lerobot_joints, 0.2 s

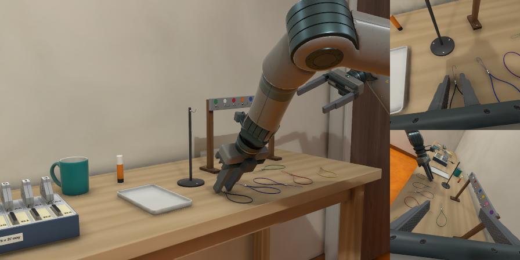R joints 49 25 -22 115 -109 75 -31, 652 -36 233, 41 82 -39, 89 -27 38, 128. L joints -59 116 31 112 -130 26 60, 660 417 17, 62 -16 -77, -24 -97 0, 26. Torso joints 564. Camera -84 1234 345, 71 -68 -15, -69 -72 -1
{"right_j1.pos": 48.5, "right_j2.pos": 24.7, "right_j3.pos": -22.4, "right_j4.pos": 115.2, "right_j5.pos": -108.7, "right_j6.pos": 75.2, "right_j7.pos": -31.1, "right_grip.pos": 100, "left_j1.pos": -59.0, "left_j2.pos": 116.2, "left_j3.pos": 31.1, "left_j4.pos": 112.1, "left_j5.pos": -130.2, "left_j6.pos": 26.0, "left_j7.pos": 60.1, "left_grip.pos": 21, "t1.pos": 563.6}

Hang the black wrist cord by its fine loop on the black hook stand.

{"right_j1.pos": 48.5, "right_j2.pos": 24.7, "right_j3.pos": -22.4, "right_j4.pos": 115.2, "right_j5.pos": -108.7, "right_j6.pos": 75.2, "right_j7.pos": -31.1, "right_grip.pos": 100, "left_j1.pos": -59.2, "left_j2.pos": 116.3, "left_j3.pos": 31.2, "left_j4.pos": 112.1, "left_j5.pos": -130.3, "left_j6.pos": 26.0, "left_j7.pos": 60.2, "left_grip.pos": 11, "t1.pos": 563.6}
